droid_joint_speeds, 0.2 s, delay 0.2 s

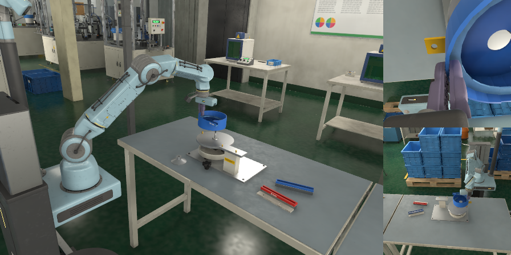R joints 28 40 27 70 -43 88 -33, 643 -142 212, 0 1 -100, 9 -100 -1, 3. Torso joints 459. Base. Camera -348 -995 661, 68 63 -38, 69 -72 4

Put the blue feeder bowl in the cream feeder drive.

[0.05, 0.07, 0.00, 0.16, 0.06, -0.29, 0.07, 0.99, 0.000, 0.000, 0.000, 0.00]
